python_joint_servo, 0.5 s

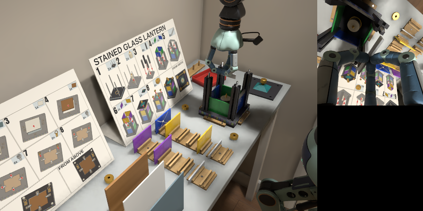R joints 2 -1 124 5 47 -86, 341 2 966, 1 6 -100, 17 98 6, 2, tips 0 -11 133, 6 5 131, -6 5 132. Torso joints 216. Base. Camera 158 774 1396, 39 -71 -58, -89 -46 -3
arm.servo_j([0.035, -0.019, 2.159, 0.084, 0.823, -1.494])
arm.gripper.move(0.002)
arm.move_thumb(0.000, -0.011, 0.133)
arm.move_index(0.006, 0.005, 0.131)
arm.move_middle(-0.006, 0.005, 0.132)
torso.move(0.216)
base.move(0.000, 0.000, 0.000)

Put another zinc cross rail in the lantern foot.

arm.servo_j([0.034, 0.020, 2.187, 0.089, 0.756, -1.509])
arm.gripper.move(0.000)
arm.move_thumb(0.000, -0.004, 0.128)
arm.move_index(0.000, 0.000, 0.126)
arm.move_middle(0.001, 0.000, 0.126)
